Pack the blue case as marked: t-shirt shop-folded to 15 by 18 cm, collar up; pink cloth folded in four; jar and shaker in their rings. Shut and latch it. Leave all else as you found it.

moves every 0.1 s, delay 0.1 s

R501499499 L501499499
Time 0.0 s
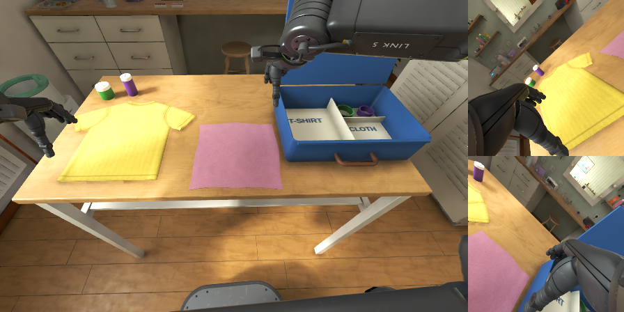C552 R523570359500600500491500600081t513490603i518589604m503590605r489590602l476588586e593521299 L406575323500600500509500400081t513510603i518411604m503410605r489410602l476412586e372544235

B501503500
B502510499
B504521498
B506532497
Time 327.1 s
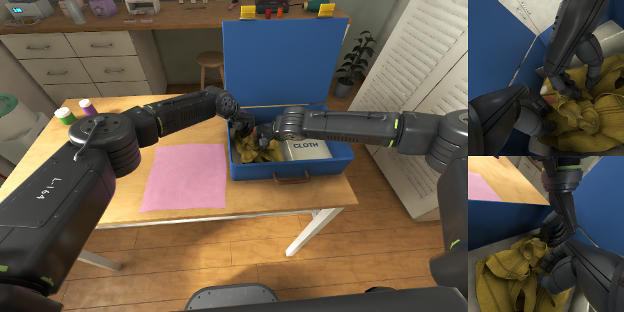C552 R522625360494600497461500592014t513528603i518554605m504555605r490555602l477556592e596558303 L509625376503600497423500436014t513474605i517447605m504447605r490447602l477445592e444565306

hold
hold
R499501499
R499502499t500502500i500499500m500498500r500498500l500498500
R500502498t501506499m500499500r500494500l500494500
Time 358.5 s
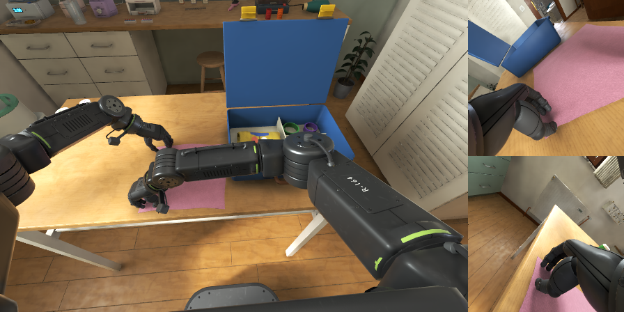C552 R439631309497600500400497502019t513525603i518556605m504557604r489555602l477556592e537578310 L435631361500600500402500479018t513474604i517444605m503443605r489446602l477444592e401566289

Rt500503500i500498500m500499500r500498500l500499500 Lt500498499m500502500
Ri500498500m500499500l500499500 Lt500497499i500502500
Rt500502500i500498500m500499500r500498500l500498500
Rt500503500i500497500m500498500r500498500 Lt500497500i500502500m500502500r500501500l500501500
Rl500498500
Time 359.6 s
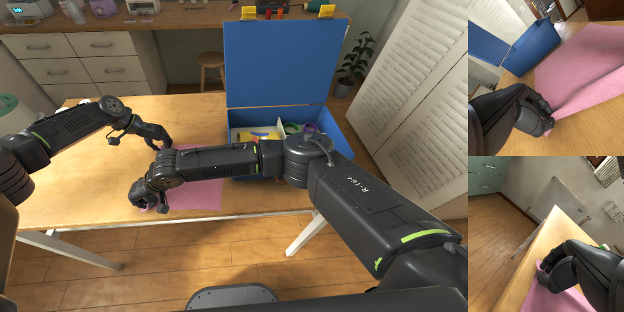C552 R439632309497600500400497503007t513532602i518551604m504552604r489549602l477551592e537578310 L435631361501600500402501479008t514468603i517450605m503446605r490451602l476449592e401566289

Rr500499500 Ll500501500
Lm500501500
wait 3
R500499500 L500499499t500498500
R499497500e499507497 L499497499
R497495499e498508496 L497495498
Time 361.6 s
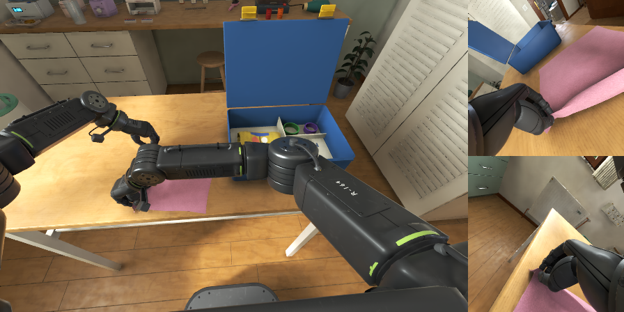C552 R429627308496600500400496502001t513535602i518548604m504550604r489547602l477548592e529579307 L426627360501600500403501477001t514465602i518452604m503451605r490455602l477453592e397565286

R493499499m500499500r500498500l500499500 L493499499
Rt500502499l500499500
Ri500498499m500499500l500499500 L499499499
Rt500503499m500499500l500499500
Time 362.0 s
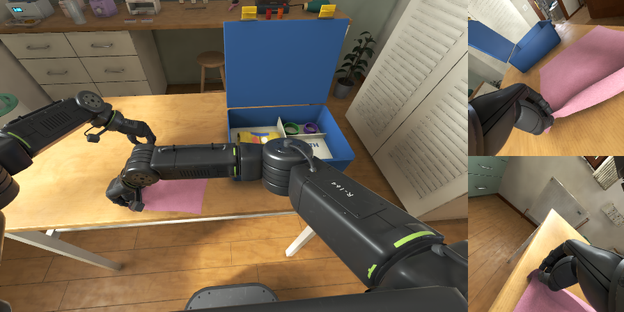C552 R427627308496600500400496502000t513535602i518547605m504549604r489545602l477547592e527579306 L423627360501600500403501477001t514465602i518452604m503451605r490455602l477453592e397565286

hold
hold
R501496499 L502495499
R502492499 L502492499
R503489499 L503489498500499501500
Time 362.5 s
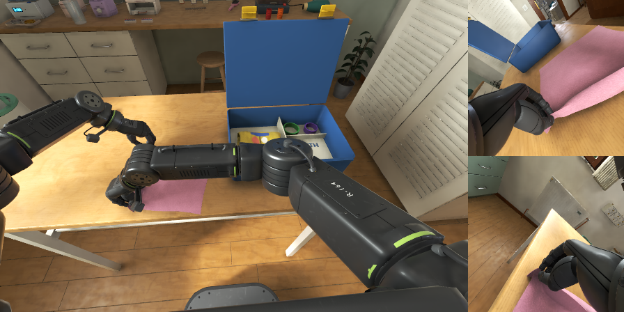C552 R427627308496600500400496502000t513535602i518547604m504548604r489545602l477546592e526579306 L423627360501600500403501477001t514465602i518452604m503451605r490455602l477453592e397565286

R504488499 L504488498
R506487499500500501500 L506486498500500501500
R508486499 L508486499500501501500
R510485499500500502500 L511485499500501502500
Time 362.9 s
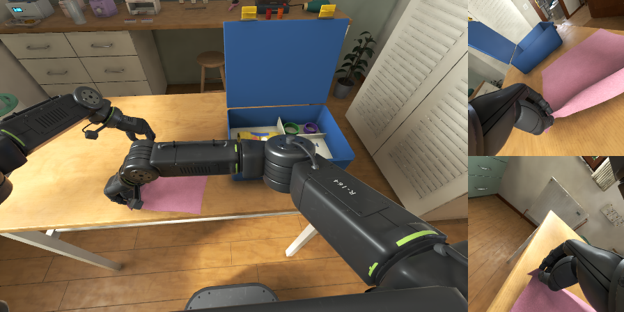C552 R428623308496600500400496502000t513535602i518547604m504548604r489545602l477546592e528577307 L424623360500600500403500476001t514465602i518452604m503451605r490455602l477453592e396563285

R512485499500500502500 L514485499
R515486499500500502500 L517485498499501503500e503488505
R518487498500500503500 L520486498499501504500
R522488499500501503500 L523487499499501504500
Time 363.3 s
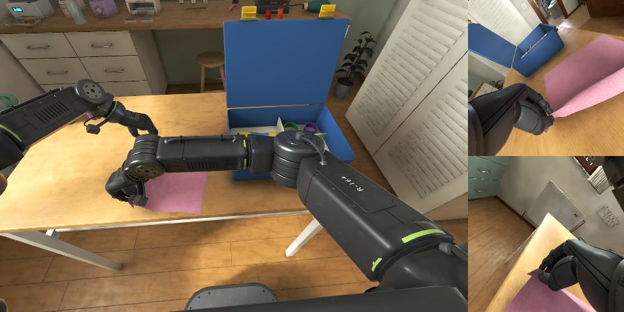C552 R431618308493600500400493502000t513536602i518547604m504548604r489545602l477546592e532576309 L428619360498600500403498477001t514465602i518452604m503451605r490455602l477453592e396560286

R525488499500501504500 L526488499499501505500
R527490498500501504500e530499506 L529490498499501505500
R529492498500501504500 L530492498499501506500
R530495498500501505500 L532494498499501506500
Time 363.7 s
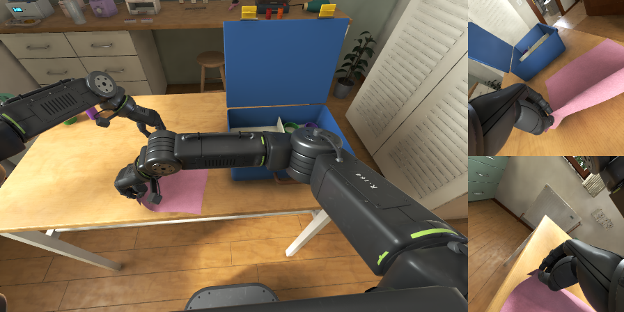C552 R439614308489599501401489504000t513536602i518548604m504548604r489545602l477546592e541576312 L436615360492600498403492478001t514465602i518452604m503451605r490455602l477453592e397556288

R531497499500501505500 L534496498499501506500
R532500499500501505500 L535500498499501506500
R533502499500501505500 L535502499499502506500e521493515
R532505498500501505500 L534504499499502506500
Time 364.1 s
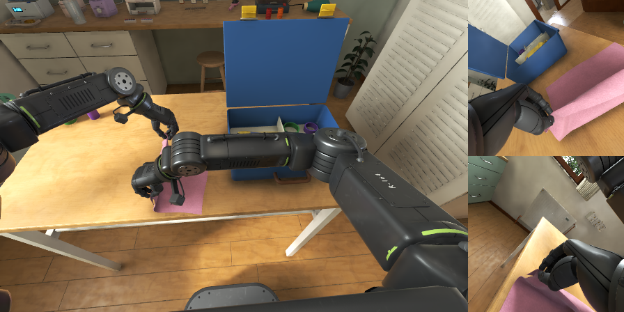C552 R448613308483599501402483505000t513536602i518548604m504548604r489545602l477546592e553577312 L446613360485599497403485479001t514465603i518452604m503451605r490455602l477453592e402554292

R531507498500500505500 L533506499499502506500
R529509498500500504500 L531509498499501506500
R527511499500500504500 L529510498499501505500
R524513499500501503500 L526511498500501504500
